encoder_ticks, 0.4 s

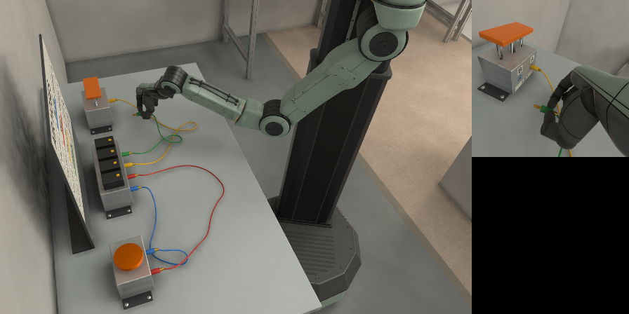R joints 94 28 84 -21 -78 62, -13 -697 50, 17 -29 -94, -87 -49 -1, 0, tips 22 41 129, 25 67 132, 8 54 76, -14 52 67. Torso joints 640. Base. Camera 1026 -304 1013, -67 -3 -74, -10 99 5
3112,2369,3009,1807,1164,2754,0,22,41,129,25,67,132,8,54,76,-14,52,67,640,0,0,2048

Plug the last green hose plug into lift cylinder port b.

3125,2482,2792,1761,1232,2854,1,24,53,124,27,55,125,8,54,76,-14,52,67,640,0,0,2048
